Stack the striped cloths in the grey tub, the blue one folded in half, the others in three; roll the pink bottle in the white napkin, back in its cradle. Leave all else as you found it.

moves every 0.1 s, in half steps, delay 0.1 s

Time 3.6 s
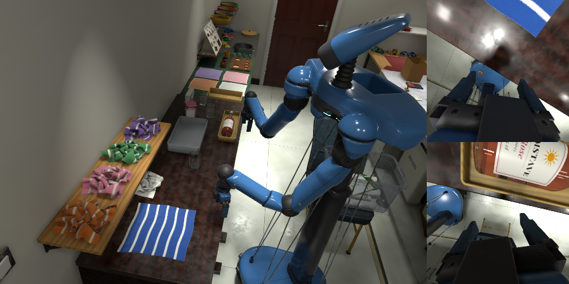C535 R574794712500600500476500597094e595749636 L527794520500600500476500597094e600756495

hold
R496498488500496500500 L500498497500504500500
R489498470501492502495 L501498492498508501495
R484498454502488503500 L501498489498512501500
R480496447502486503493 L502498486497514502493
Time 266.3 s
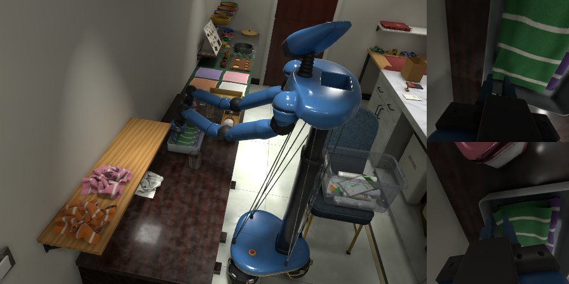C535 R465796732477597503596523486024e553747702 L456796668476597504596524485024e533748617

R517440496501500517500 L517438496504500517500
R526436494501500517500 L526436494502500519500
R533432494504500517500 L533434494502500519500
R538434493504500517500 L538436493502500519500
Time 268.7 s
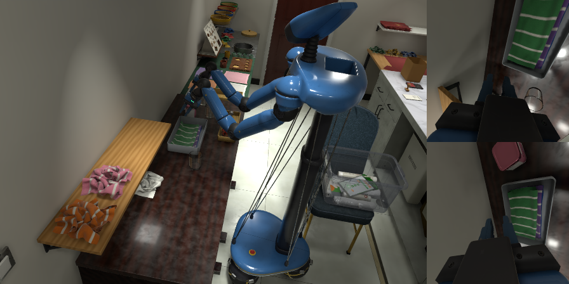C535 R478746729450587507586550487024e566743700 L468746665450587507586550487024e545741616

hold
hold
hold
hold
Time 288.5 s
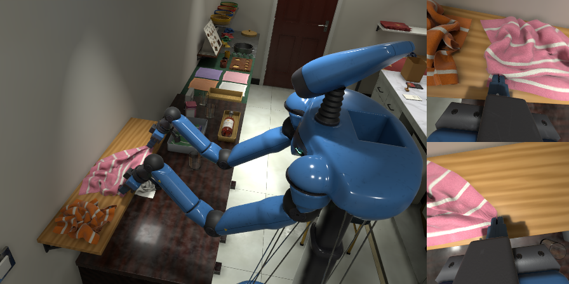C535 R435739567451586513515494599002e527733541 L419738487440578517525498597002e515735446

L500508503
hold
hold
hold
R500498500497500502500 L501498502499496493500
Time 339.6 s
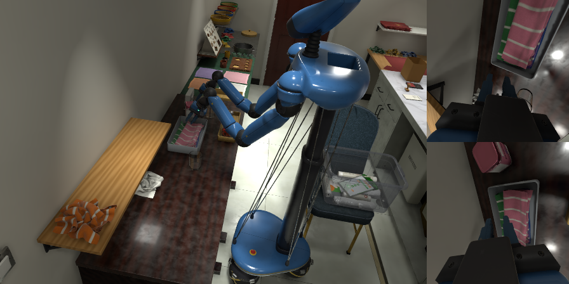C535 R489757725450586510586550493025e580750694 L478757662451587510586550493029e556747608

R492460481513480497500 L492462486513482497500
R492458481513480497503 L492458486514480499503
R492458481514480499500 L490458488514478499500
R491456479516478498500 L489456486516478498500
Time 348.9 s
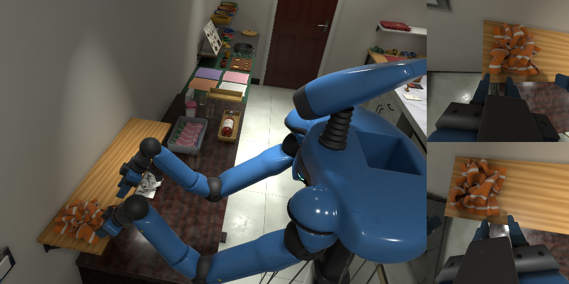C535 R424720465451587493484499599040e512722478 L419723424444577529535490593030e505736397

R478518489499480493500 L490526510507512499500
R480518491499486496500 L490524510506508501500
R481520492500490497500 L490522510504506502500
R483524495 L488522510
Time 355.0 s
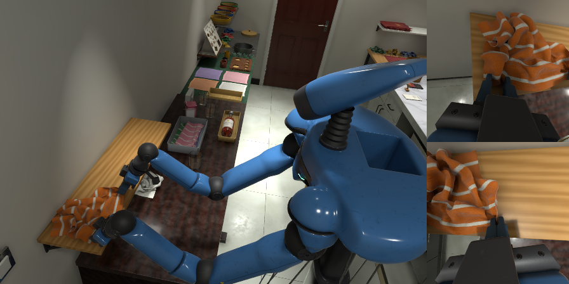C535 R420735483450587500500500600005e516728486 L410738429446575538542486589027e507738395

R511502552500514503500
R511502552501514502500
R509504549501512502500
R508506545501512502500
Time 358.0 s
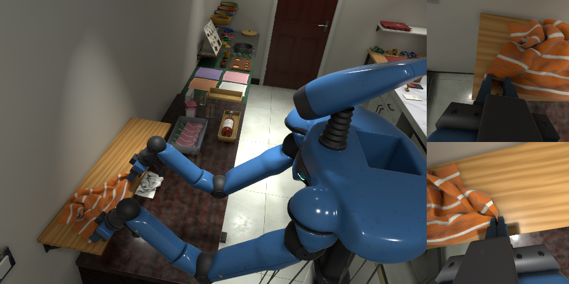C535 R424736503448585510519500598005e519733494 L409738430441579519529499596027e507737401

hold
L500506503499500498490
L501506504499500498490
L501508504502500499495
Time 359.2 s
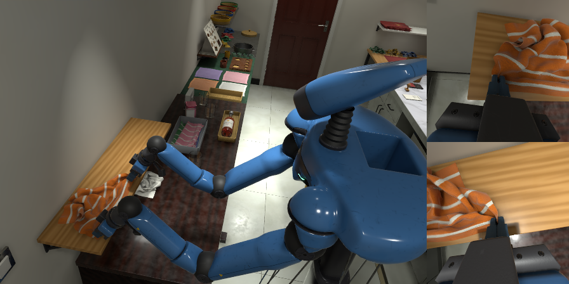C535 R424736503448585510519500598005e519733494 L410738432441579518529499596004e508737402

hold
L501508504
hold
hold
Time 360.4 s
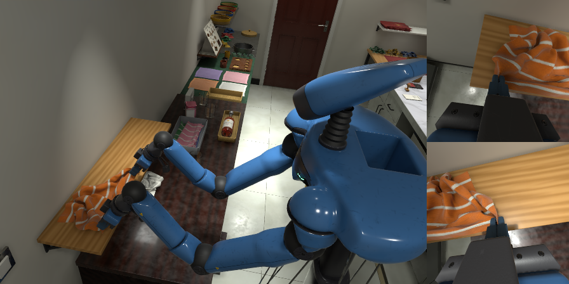C535 R428728504442581510518501598005e521734494 L415728433444582511518500598002e505733406

R531458503501500502500 L527460502
R532464502501500504500 L532466502501500504500
R538474503501500507500 L538474500502500506500
R546482499501500507500 L544482498502500509500
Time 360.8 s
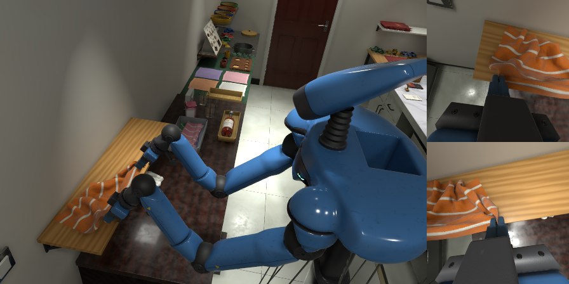C535 R435719505440579510518500598005e520734495 L422720433441580512519500598002e505733408

R553486496502500509500 L553486496502500512500
R557488495504500512500 L557488495502500512500
R557490495502500512500 L556492493500500510500
R555494495502500509500 L553496493502500509500
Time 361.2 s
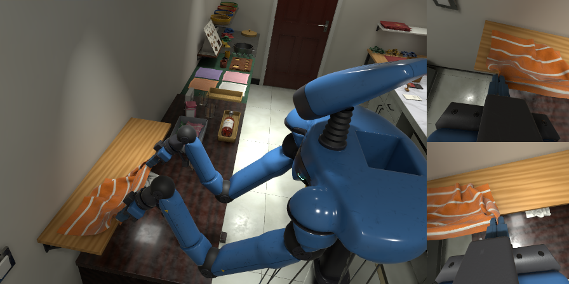C535 R446716504434574512517500598005e526740494 L433717432434574513519500598002e512739408

R547502495502500506500 L547500495502500506500
R542508495 L543506496
R540514496500500503500 L540514496500498503500
R540518496 L539518494
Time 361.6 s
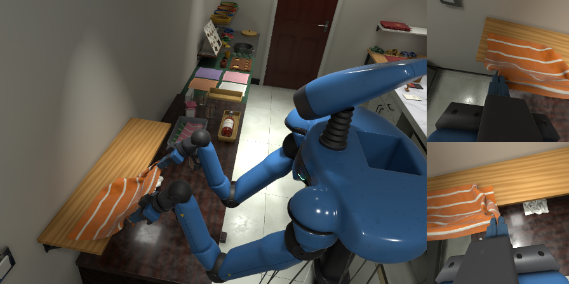C535 R457717503431571512517500598005e533745494 L444717431431572513519500598002e519744407

R537518496 L537518496500500503500
R535518495501502502500 L535518495
R527516496 L526516494501500502500
R519512498 L519512495
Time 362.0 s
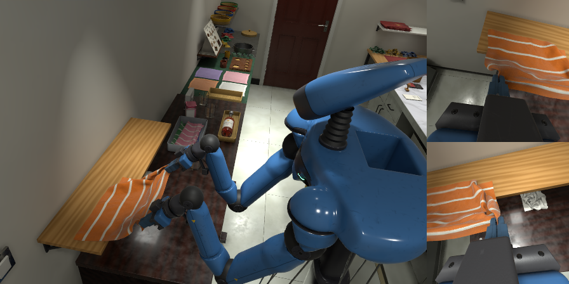C535 R465721502429570513518500598005e541751493 L452722430430570513518500598002e527750405

R509506498 L512508498
hold
L498500501
hold
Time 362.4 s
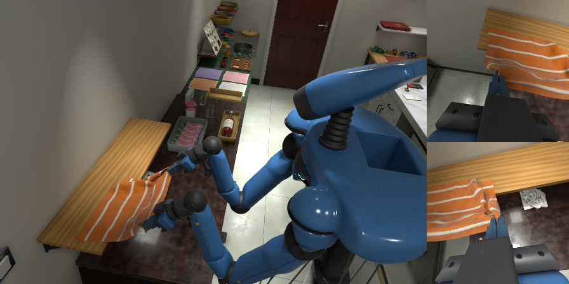C535 R467722502430570513518500598005e544752492 L454723430430570513518500598002e530752404

hold
hold
R503500500
R503500500
hold
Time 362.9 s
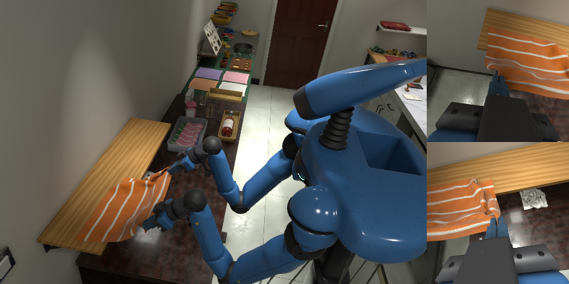C535 R467722502430570513518500598005e544752493 L453723430430570513518500598002e529752404

hold
hold
R502498499 B499497500
B497491500
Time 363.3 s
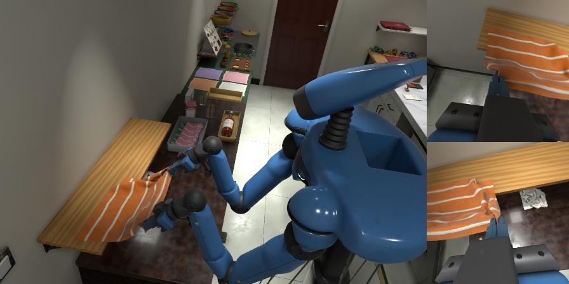C535 R467722502430570513518500598005e544753493 L453723430430570513518500598002e529752404

B495483499
B493476499
R506500511498498501500 B492470499
B490464499
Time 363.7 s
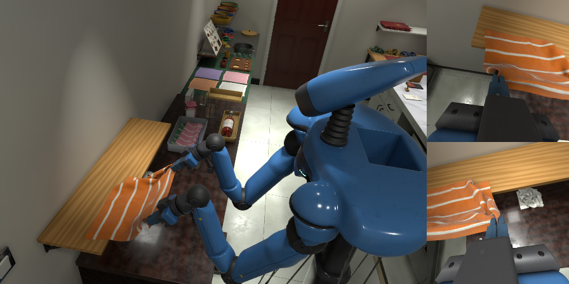C535 R470722509430570513518500598005e547752499 L457723437430570514519499598002e532752411

B488459498
B487455498
B487453498
B486452498
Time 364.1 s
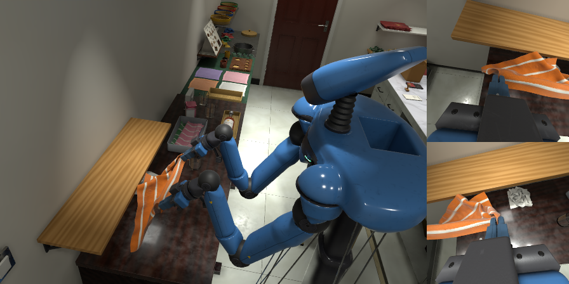C535 R480722528429570513518500598005e556753516 L465723456430570514519500598002e540752428

B486451498
B486451498
B487453498
B487456498
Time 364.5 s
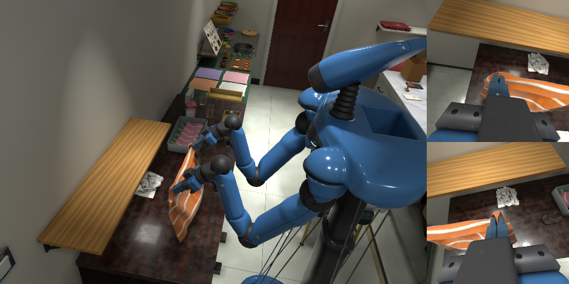C535 R491722552429570513519501598005e568753541 L477723480430570514520500598002e552752453

B488460498
B490465499
B492471499
B493477499
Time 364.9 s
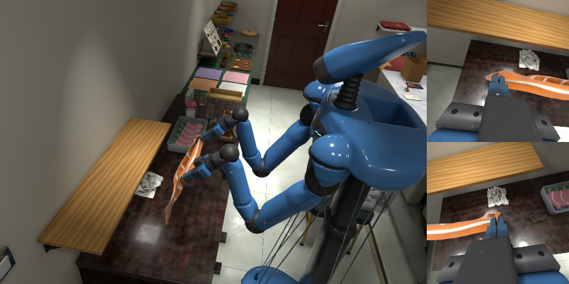C535 R499722566429570513519501598005e575753554 L484723495430570514520500598002e558752466

B495484499
B498491500
hold
hold
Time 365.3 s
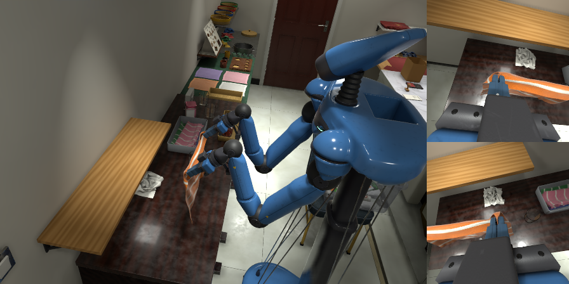C535 R502722573429570513519501598005e578753561 L487723501430570515520500598002e562752473

hold
hold
hold
hold
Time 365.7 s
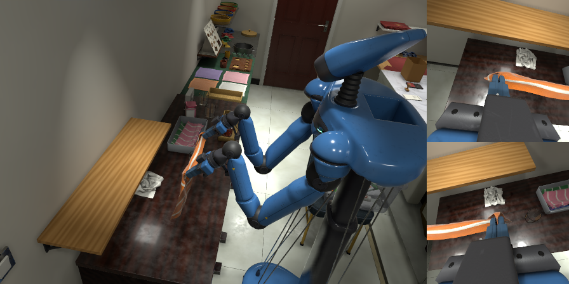C535 R501722571430570514519500598005e578753561 L486723499430570515520500598002e562752473

hold
hold
hold
hold
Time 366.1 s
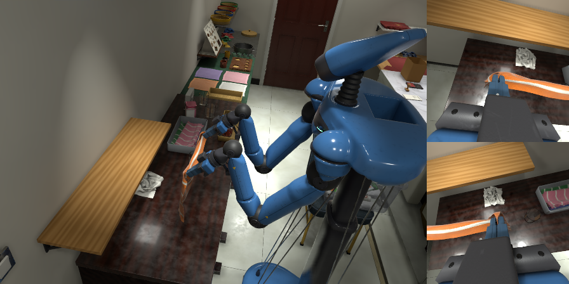C535 R501722572429570513519501598005e578753561 L486723500430570515520500598002e562752473

hold
hold
hold
hold
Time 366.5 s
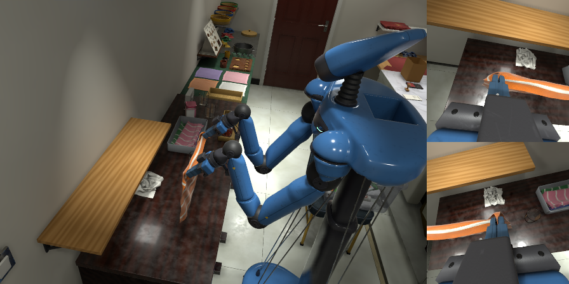C535 R501722572430570513519500598005e578753561 L486723500430570515520500598002e562752473

hold
hold
hold
R487502503 L488502502
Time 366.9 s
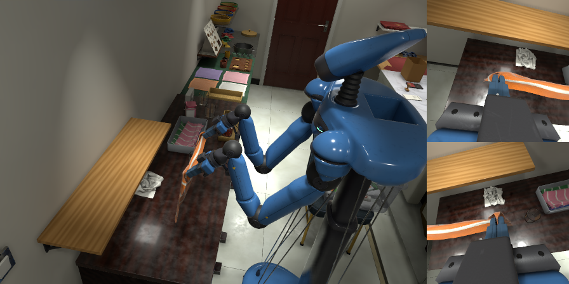C535 R501722572430570513519500598005e578753561 L486723500430570515520500598002e562752473

R474504506500500497500 L475504504500500497500
R463506509499500496500 L465504507499500496500
R456506509499500496500 L455504508499498496500
R449506510 L451506509
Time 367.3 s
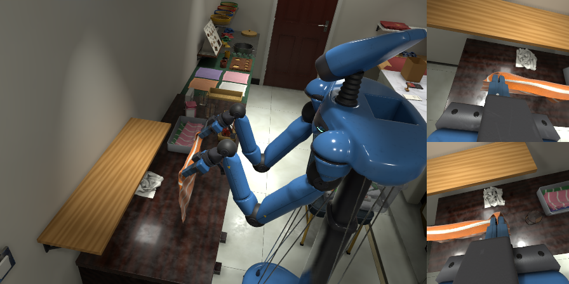C535 R494723573432572513519500598005e574750562 L479724501432572514520500598002e557749474

R446506510499500496500 L451506509499500496500
R446506510499500496500 L448504508499500496500
R445506511499498496500 L446504510499498496500
R442508511499498496500 L445506511498498497500
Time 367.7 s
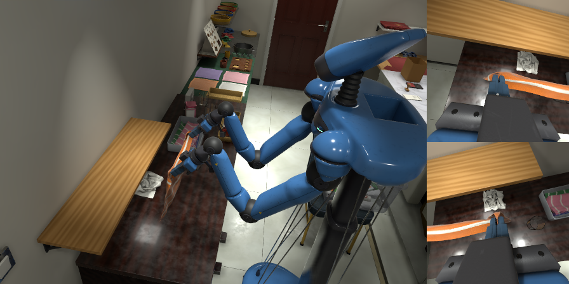C535 R483725575434574513519500598005e569747563 L468725503434574513519500598002e552746474

R440508512499500496500 L445508511498500497500
R443508512499500496500 L445508511499500496500
R448508511499500496500 L448508508501498494500
R452510510499500496500 L454510506499498496500
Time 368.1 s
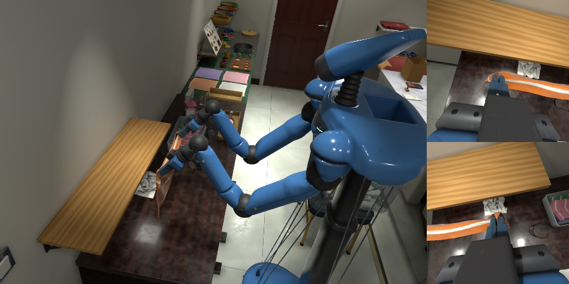C535 R470727578437577511518500598005e562741564 L456727505437577512519500598002e545740476

R456510509499500496500 L458510508499500496500
R463512509499500496500 L465510507499500496500
R469512507499500496500 L471510505499500496500
R480514503499500496500 L480512503499500496500
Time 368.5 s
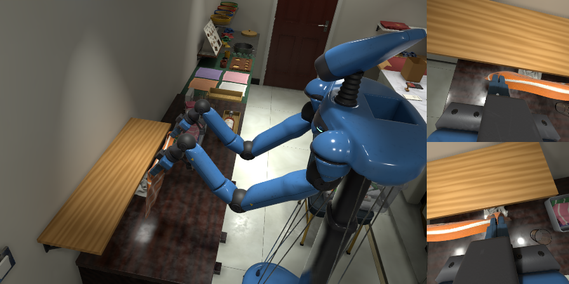C535 R460730579440579511518500598005e556736565 L447730507440579511518500598002e540735477

R488516502499500496500 L488514502499500496500
R496520501499500496500 L497518500499498496500
R502524499499500496500 L502524499499498496500
R504530499499500496500 L504532499499500496500
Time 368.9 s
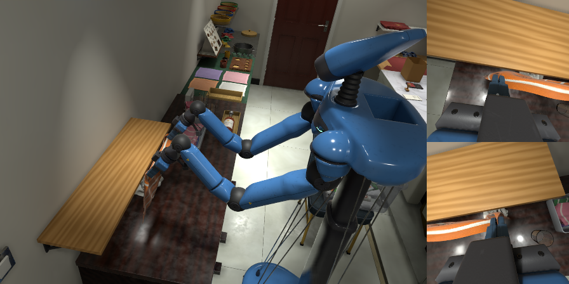C535 R458734580443581510518501598005e555734566 L444734507443581510518500598002e538733477

R507536499499500496500 L509536498499500496500
R516538498500500497500 L515538496
R525538496500500497500 L523538494499500498500
R533538494500500497500 L533538494499500498500
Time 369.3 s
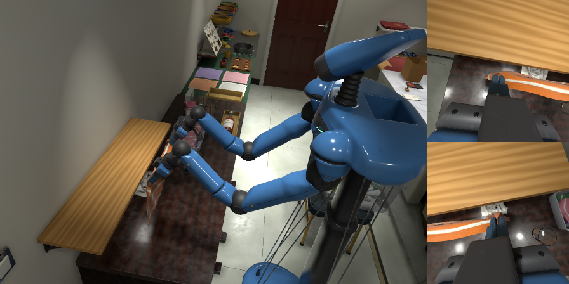C535 R461744579445583510518500598005e559738565 L447743507445583510518500598002e542737476

R539538492 L541538493500500497500
R542538492500500497500 L542538492499500496500
R542538492 L541538490
R541540493499500496500 L542540492
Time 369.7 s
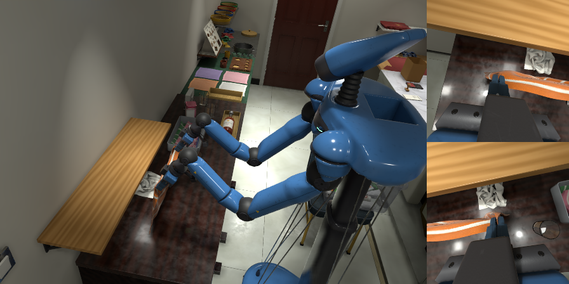C535 R468751578447584510518500598005e565744564 L455751505447584510518500598002e548743474

R542540492499500496500 L542540492499500496500
R543540493499500496500 L542540492
R545540492 L545540492499500496500
R545540492499500496500 L547540491499500496500
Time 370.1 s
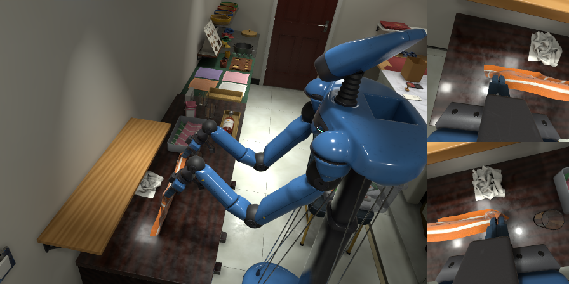C535 R478760576449586509518500598005e575750563 L464760504449585509518500598002e557749471

R544540491 L545540489
R544540491499500496500 L544542491499500496500
R545542492 L544542491
R545544492500500497500 L544542491499500496500
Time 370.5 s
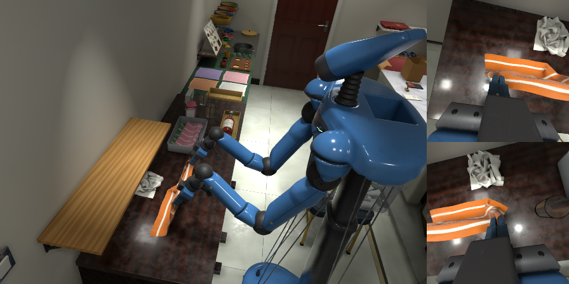C535 R488769574451587509518500598005e585756562 L474769502451587509518500598002e566755468

R545544492500500497500 L545544492
R545542492499500496500 L545544492500500497500
R547542491 L547544491499498496500
R545544489499500496500 L545544489
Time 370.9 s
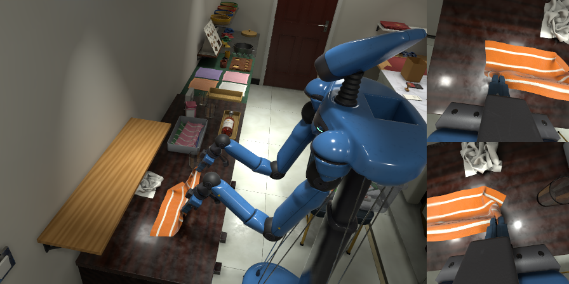C535 R498779573453588508518500598005e596760560 L484779500454588509518500598002e576759464

R544544491 L544544491498500497500
R542544492499500496500 L542544492499500496500
R543544493499500496500 L542544492499500496500
R542546492499500496500 L544546491499500496500
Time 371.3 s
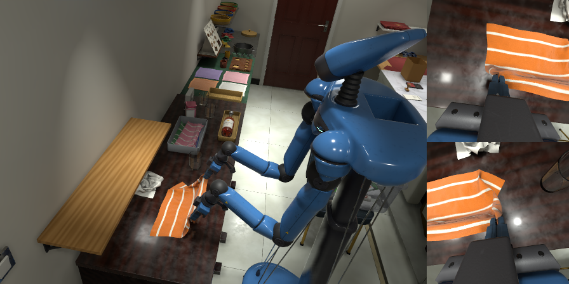C535 R509790571456590508518500598005e610763559 L495790498457590508518500598002e588763459

R544546491499500493500 L544546491499500496500
R544546491499500493500 L544546491499500493500
R542546492499500493500 L542546492499500493500
R538542493498500494500 L538542493499500493500
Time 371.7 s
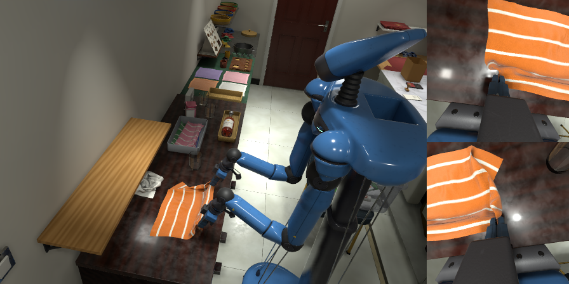C535 R517799569460592507518500598005e617764558 L504799496460591507518500598002e595764455

R533536494498502494500 L533536494498500494500
R526530497499502496500 L526528494499500496500
R520524497499500496500 L522524495499500496500
R517518496 L517518496499500496500
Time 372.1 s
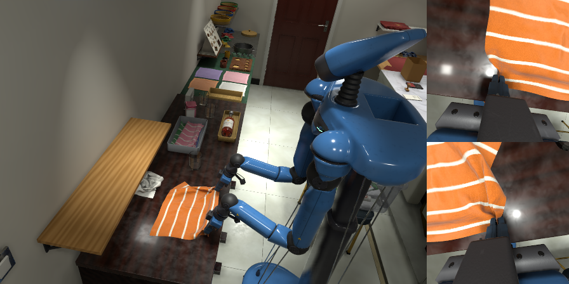C535 R524807568464593506518501598005e623764557 L511807495464593507518500598002e600764452

R517516496500500497500 L516516498
R513512497500500497500 L513514497500500497500
R509508498500500497500 L509510498
R506506501 L506508498
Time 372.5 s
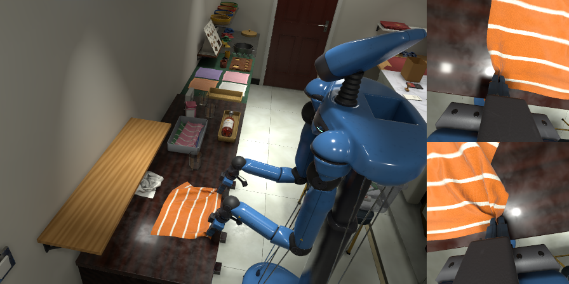C535 R527810567466594506518500598005e626764557 L513810495465594507518500598002e602764451

hold
hold
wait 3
R497498500
hold
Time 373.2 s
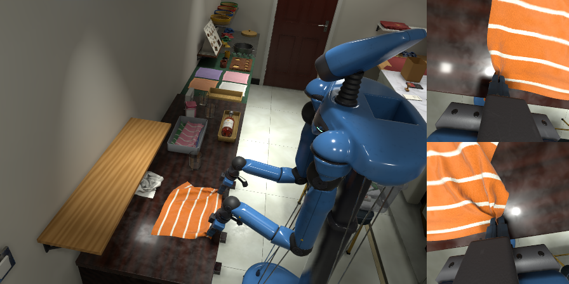C535 R527811567466594506518500598005e626764557 L514810495465593507518500598002e603764451

hold
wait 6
R500500503500500500537 L502506496498500497540
R499502506 L502506493498500494500
R499502508 L501506492
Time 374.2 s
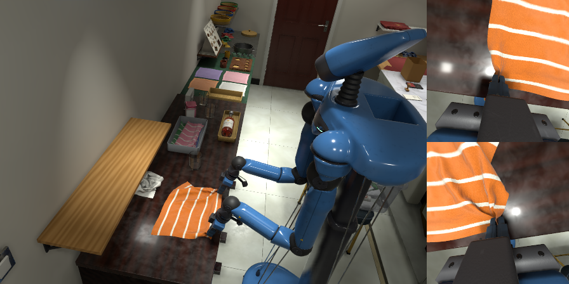C535 R527811567466594506518500598005e626764557 L514810494466594506518500598002e603764451

R500500510 L497504490499500498500
R503498510 L497500490
R506498511 L497498490
R504498512 L497498490
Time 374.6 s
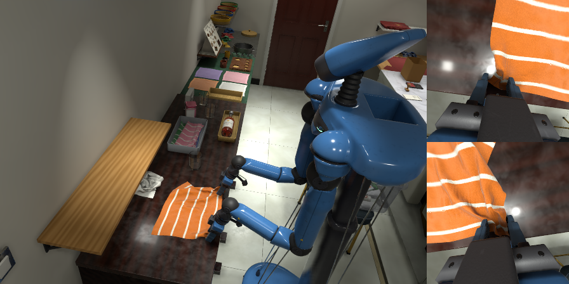C535 R527811570466594506518500598042e626764557 L514811492468594506518500598042e603764451

R502498512 L500498490
R499490511 L501490492
R496478511 L502480493500500497500
R495468509 L503470495499500496500
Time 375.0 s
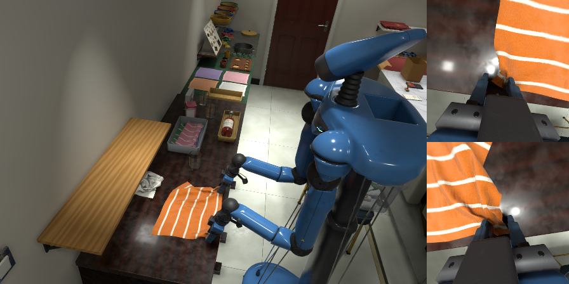C535 R528809572466594506518500598042e626764557 L514809490468594506518500598042e603764451

R492464509 L506464498498500494500
R479460512500500497500 L512462511499500493500
R464460516499500493500 L518462526499500493500
R444460517498500488500 L528462542498500491500
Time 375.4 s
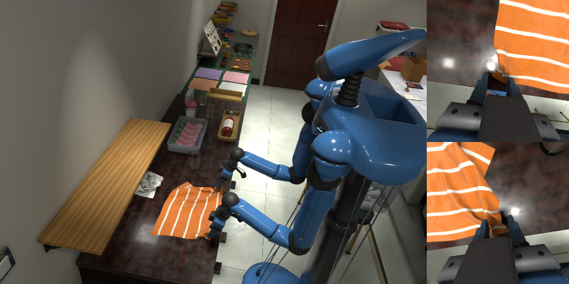C535 R524801575467594506518500598042e621764557 L516801491472596505518500598042e601764452

R428460516497500487500 L534462555497500490500
R429468513496500485500 L535470559497500490500
R435478508496500485500 L533480561497500490500
R446488502497502487500 L529490556497504490500
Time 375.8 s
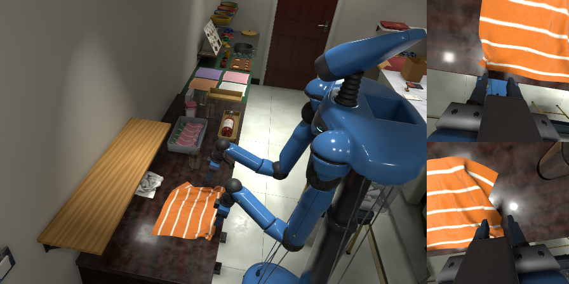C535 R509793578478597504518500598042e600761561 L523794503479598503518501598042e596764455

R456496499497508490500 L527496553498508491500
R460500498495514491500 L524502552497514490500
R459502497495518491500 L524504555497518490500
R461504496495524491500 L522504557497524490500
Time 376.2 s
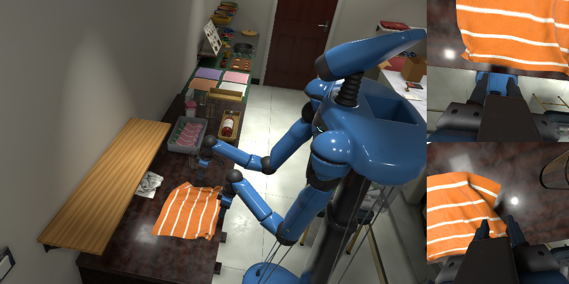C535 R499793578486599502526501597042e585756564 L528794515486599501526502597042e591763461

R462504497497528490500 L521504555497528490500
R465504497498528491500 L520504553497528490500
R469504497497528493500 L520504551497528490500
R472504497497526493500 L518504545497526490500
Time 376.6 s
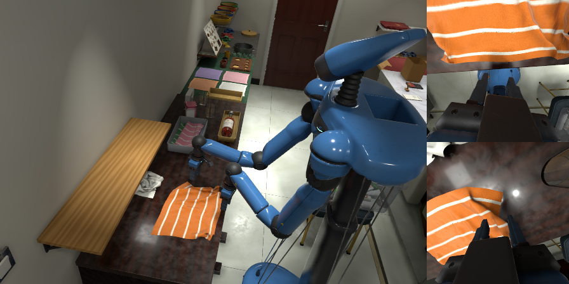C535 R490794577495600502548501588042e571748565 L533795529495600500548502588042e586760471

R475502497498524494500 L516504539498524491500
R480502498496520495500 L512502531498520494500
R486502498498514497500 L509500524499514496500
R492500499 L506500513500508497500
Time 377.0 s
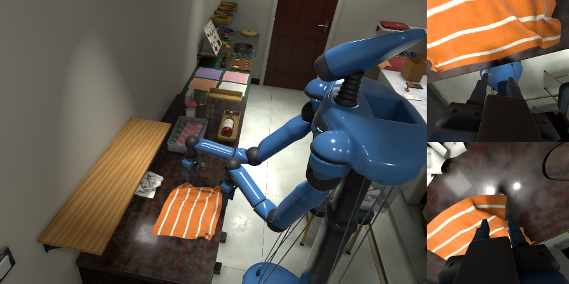C535 R486795576499600500560500580042e566744565 L536795536500600499560501580042e583759475

R497498500500502500500
hold
hold
L500500500
